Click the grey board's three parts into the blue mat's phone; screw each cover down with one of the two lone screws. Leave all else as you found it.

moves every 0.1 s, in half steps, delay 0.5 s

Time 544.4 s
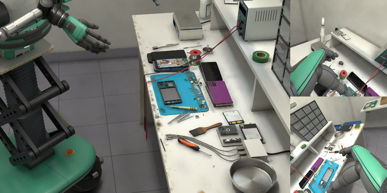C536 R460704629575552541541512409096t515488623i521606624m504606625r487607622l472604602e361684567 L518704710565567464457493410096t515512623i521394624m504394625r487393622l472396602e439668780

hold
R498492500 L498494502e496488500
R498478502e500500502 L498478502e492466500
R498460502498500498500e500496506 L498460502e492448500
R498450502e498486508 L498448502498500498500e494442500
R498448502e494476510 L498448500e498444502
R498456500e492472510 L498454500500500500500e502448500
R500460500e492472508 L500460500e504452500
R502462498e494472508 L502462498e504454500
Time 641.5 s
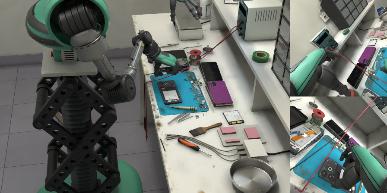C536 R521771664502600501598498520020t517522606i517571608m506544574r490540566l478539559e477726574 L541719695526595485416531545096t515512623i521394624m504394625r487393622l472396602e446635747

R523504427505442482500t500499500i499500500m500500501r501500500l501500500e530448377
R525506427498440492500t500502499i500498499m499500500r500500499
R529508429492440502500t500501500i500501500m500500501r500500501
R531510431488440509500
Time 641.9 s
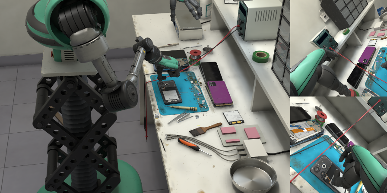C536 R524771655510599504589489544014t517526607i518567608m506544574r490540566l478539559e480724557 L541719695527595485416531545096t515512623i521394624m504394625r487393622l472396602e446635747

R531512433483442513500i500501501
R529512441485450511500
R524510453488460509500
R518506467492472508500e540446504
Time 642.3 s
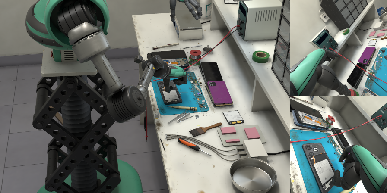C536 R529772640515599509560484578012t517527606i518566607m506544574r490540565l479539559e488711535 L541719695527595485416531545096t515512623i521394624m504394625r487393622l472396602e446635747

R511502480494482506500e528464507
R504502490
hold
hold
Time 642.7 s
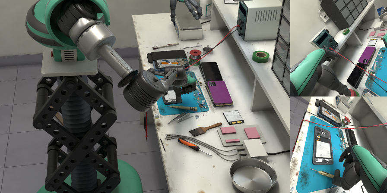C536 R535776627505600502528497596013t517528606i518567608m506544574r490540566l479539559e501693529 L541719695527595485416531545096t515512623i521394624m504394625r487393622l472396602e446635747

hold
L500498502
L504496508500496498500
L509492520502488496500e480520509
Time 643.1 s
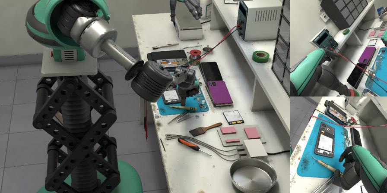C536 R536776624503600500520500598013t517528606i518567608m506544574r490540566l479539559e504689530 L541719695527595485416531545096t515512623i521394624m504394625r487393622l472396602e446635747

L513488533504484494500e469530513
L510490537504482496500e465544514
L507494532502482500500e465558514
L499500518500486506500e467570513
L490508498499496512500e474580509
L483510471495508516500e484582505
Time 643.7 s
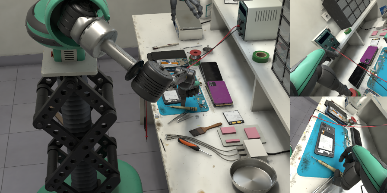C536 R536776624503600500520500598013t517528606i518567608m506544574r490540566l479539559e504689530 L542718698529595487414532540096t515512623i521394624m504394625r487393622l472396602e442638748

L478504447491520516500e494576500
L475498433489528514500e504570496
L475492427488532509500e510560494
L479486433490530506500e514550493
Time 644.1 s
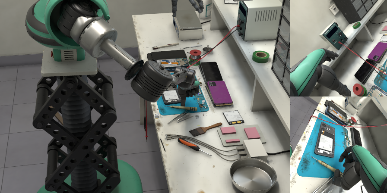C536 R536776624503600500520500598013t517528606i518567608m506544574r490540566l479539559e504689530 L543718704528595491410530531096t515512623i521394624m504394625r487393622l472396602e435653751

L484490451492524504500e512536495
L491492474494514502500
L496496492
hold
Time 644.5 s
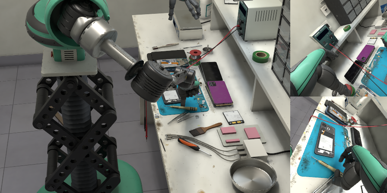C536 R536776624503600499520500598013t517528606i518567608m506544574r490540566l479539559e504689530 L538718692516597481413523544096t515512623i521394624m504394625r487393622l472396602e436668750

L500500500500500500500
hold
hold
Lr500504501
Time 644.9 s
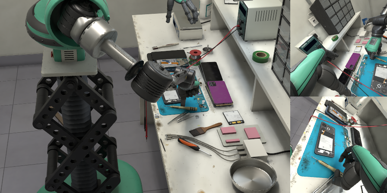C536 R536776624503600500520500598013t517528606i518567608m506544574r490540566l479539559e504689530 L534716683510596474420523555096t515512623i521394624m504394625r487393622l472396602e437672750

Li501500500m501500500r500524499l501512505
Li502500500m502500500r501558481l504543504
Lr502560455l507563481
Li502500500r503539449l506551456
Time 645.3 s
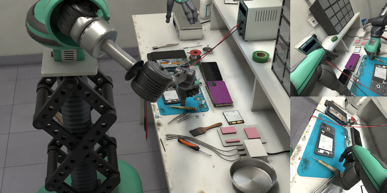C536 R536776624503600500520500598013t517528606i518567608m506544574r490540566l479539559e504689530 L535716682510596474420523555096t515512623i521394624m504394625r487393622l472396602e437673750

Ll503524456
Ll500502475
Ll500499494
R498502500500498500500 Lr500500497l500499497
R496508498
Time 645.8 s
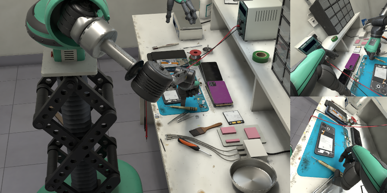C536 R536776624503600500520500598013t517528606i518567608m506544574r490540566l479539559e504689530 L535716683510596474420524555096t515512623i523394624m506394625r489456592l477451597e437673750

R496516498 Ll501500498
R492526498
R492530498
R496530500500498500500
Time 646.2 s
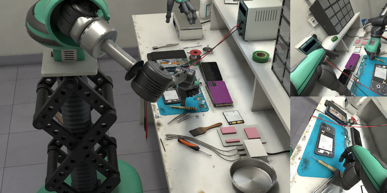C536 R536776624503600500520500598013t517528606i518567608m506544574r490540566l479539559e504689530 L535716683510596474420523555096t515512623i524395624m506394625r490460569l478462562e437673750

R498524500
R498516500
R500510498
R500504500
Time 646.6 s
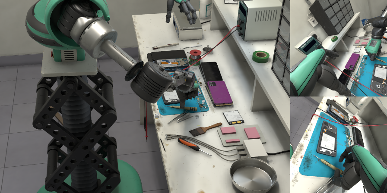C536 R534781623502600500519500598013t517528606i518567608m506544574r490540566l479539559e504691531 L535716683510596474420523555096t515512623i524395624m506394625r490460567l479461560e437673750

hold
hold
Rt500501501i500499500
Rt500505501i500495500
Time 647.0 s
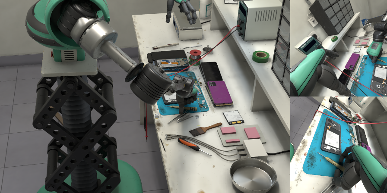C536 R534785623502600500519500598013t517528606i518567608m506544574r490540566l479539559e504693533 L535716683510596474420523555096t515512623i524395624m506394625r490460567l479461560e437673750

Rt500505500
Ri500495500
Ri501495500
Ri501495500
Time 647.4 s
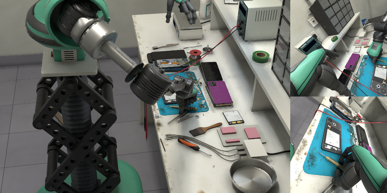C536 R534785623502600500519500598013t517528606i518567608m506544574r490540566l479539559e504693533 L535716683510596474420524555096t515512623i524395624m506394625r490460567l479461560e437673750

Rt501502500i501495500
Rt500503500i500495500
Rt500503500i500495500
Rt500499500i500499499
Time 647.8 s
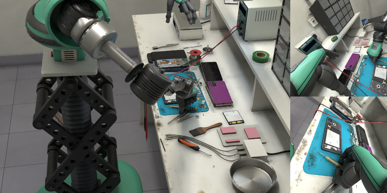C536 R534785623502600500519500598006t517532606i518562608m506544574r490540566l479539559e504693533 L534716683510596474420524555096t515512623i524395624m506394625r490460567l479461560e437673750

Rt501501498i501497497r500500499
Rt501504497i501495496m500500497r500500497l500500497
Rt501506497
Rm500500497r500500497
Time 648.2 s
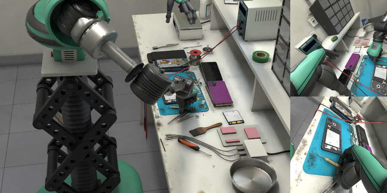C536 R534785623502600500519500598001t517534607i518556609m506544574r490540566l479539559e504693533 L535716683510596474420524555096t515512623i524395624m506394625r490460567l479461560e437673750

Rt500506498i501494498m500500497r500500497l501501498
Rm500500497l501501498
Rm500500497r500500497l501501498
Ri501494497m500500497r500500497l500500498
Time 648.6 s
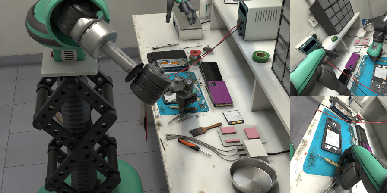C536 R534786623502600500519500598000t518534606i519555607m506544572r490540564l479539558e504693533 L535716683510596474420523555096t515512623i524395624m506394625r490460567l479461560e437673750

hold
R500488500m500500497r500501497l500500498 Lt500495501i500509501m500506500
R500466502 Lt500489501i500514501m500511500
R500448508500498498500 L502502492498502504500t500489501i500514500m500512500
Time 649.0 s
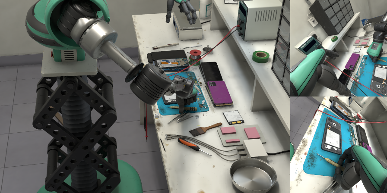C536 R534785623502600500519500598000t518535606i519555608m507544569r490540561l479540555e504693533 L535716683510596474420524555096t515512623i524395624m506394625r490460567l479461560e437673750

R497442518502494494500m500501498r499501499l500501499 L509506478496508508500t500487500i500511500m500512500
R497450522505486486500 L520514461491516514500t500488500i500512500m500512500
R497468516509476476500 L529520443489522520500t500487500i500513500m500512500
R495482512511470468500r500502499 L533526429487526525500t500487500i500512500m500512500
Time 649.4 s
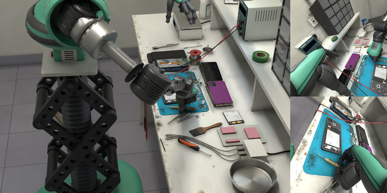C536 R534784623502600500519500598000t517535606i519555608m507544565r490541558l479540553e504692532 L535716683510596474420523555096t515510624i524400625m506397625r490460567l479461560e437673750

R496486510514468467500 L532530423485530527500t500488500i500510500m501512500
R494486510513466469500 L526536423485528525500t500490500i500505500m501511500
R495486512511466468500e510476496 L517546427487524521500t500498500i500503500m500505500
R495486514512468466500e514472501 L505554438491516514500t500498500m500503500
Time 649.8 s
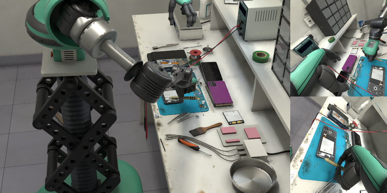C536 R534773627510599503511496599000t517535606i519555608m507545563r490542557l478541552e504689529 L537718676501595469423520560064t515494624i524417625m506413625r490460567l479461560e447688744

R495486514512468466500 L492556452496506506500i500501500
R495484516511468468500 L485550467t500491498i499505499m500505498r500499498l500499498
R497486518513468469500 L487538481t500499500i500501500m500501500r500499499l500499500
R499486516514468467500 L492522492t500493499i500504499m500504499r500500499l500500499
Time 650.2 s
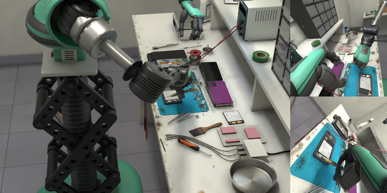C536 R534769630531593517485487598000t517535606i519555608m507545563r490543556l478542551e504686527 L542725660475589462434513574038t515480624i524428625m507427625r490460567l479461560e466701730

R497486516511468468500 L498508496t500502501i500498501m500498501r500500501l500500501
R497486518511468468500
R499488518511468468500
R499488516511470470500 Li500499500
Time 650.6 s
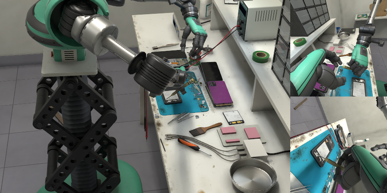C536 R534766634547581535458485590000t517535606i519555608m507545563r490543556l478542551e509678530 L540736650469586461437512577031t515476624i523431625m506430624r490460566l479461559e466705725

R499490512509474474500
R500492510507480480500
R500494508505488486500
R500496504502494492500
